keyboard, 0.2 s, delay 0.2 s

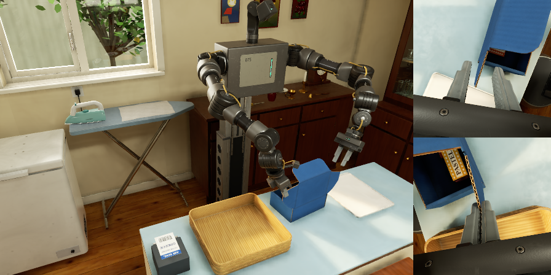R 321 794 996, 40 91 13, 30 1 -95, 2. L 587 720 1125, -39 88 -27, -56 0 83, 31. Base. Camera 1795, -1 47 89, 100 1 0

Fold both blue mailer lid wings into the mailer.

R> x2 L> d9 f7 w1 e1 z3
